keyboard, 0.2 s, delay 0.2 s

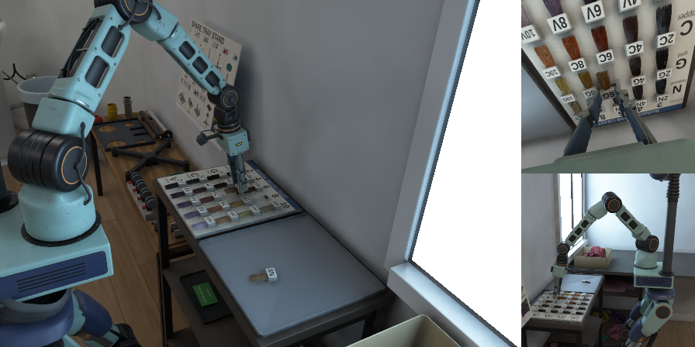R -26 698 1210, 18 98 9, -47 0 88, 31. Base. Camera 760, 3 48 88, 100 -5 0

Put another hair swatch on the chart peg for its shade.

> a3 f2 w2 x31
